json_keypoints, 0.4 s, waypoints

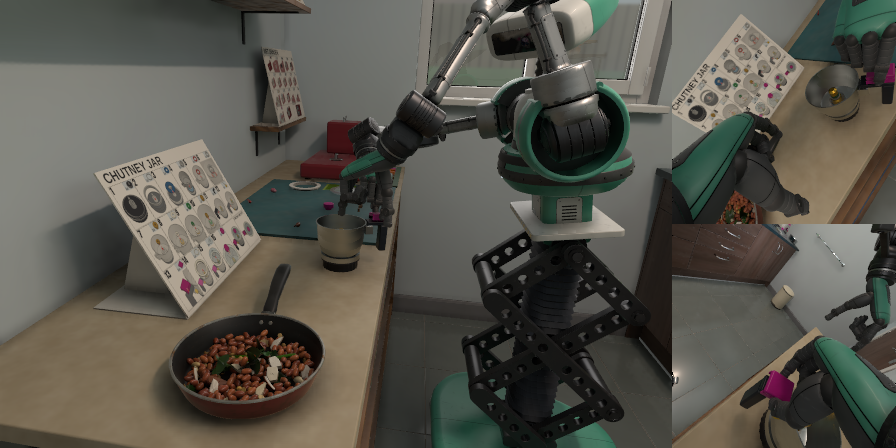R 417 129 924, -2 21 -98, -39 90 20, 16, tips 15 24 124, 15 67 125, 7 45 63, -10 43 56, -22 42 51. L 432 336 983, 1 1 -100, -90 43 -1, 60, tips 15 4 124, 15 -98 125, 7 -43 74, -10 -40 66, -21 -40 60. Base. Camera 350 1173 1244, 15 -94 -32, -99 -17 3
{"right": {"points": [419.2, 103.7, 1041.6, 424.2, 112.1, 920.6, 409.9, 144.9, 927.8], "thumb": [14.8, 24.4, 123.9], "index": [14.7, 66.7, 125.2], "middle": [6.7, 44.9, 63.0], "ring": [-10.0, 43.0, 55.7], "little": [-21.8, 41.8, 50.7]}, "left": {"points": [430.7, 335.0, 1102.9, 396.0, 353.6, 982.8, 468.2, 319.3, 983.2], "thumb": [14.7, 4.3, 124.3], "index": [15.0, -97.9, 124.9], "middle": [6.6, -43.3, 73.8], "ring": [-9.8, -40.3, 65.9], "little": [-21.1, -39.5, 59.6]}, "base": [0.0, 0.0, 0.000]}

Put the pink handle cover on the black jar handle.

{"right": {"points": [416.1, 109.6, 1040.2, 419.9, 122.3, 920.5, 411.5, 141.6, 924.1], "thumb": [15.9, 41.1, 119.3], "index": [17.1, 50.3, 120.5], "middle": [6.7, 45.1, 63.1], "ring": [-10.3, 42.5, 55.8], "little": [-20.9, 40.4, 52.0]}, "left": {"points": [430.7, 334.4, 1103.1, 396.0, 353.1, 982.9, 468.2, 319.0, 983.3], "thumb": [14.7, 5.2, 124.3], "middle": [6.6, -43.1, 73.4], "ring": [-9.8, -40.8, 65.7], "little": [-21.8, -39.6, 59.1]}, "base": [-0.1, 0.5, 0.000]}
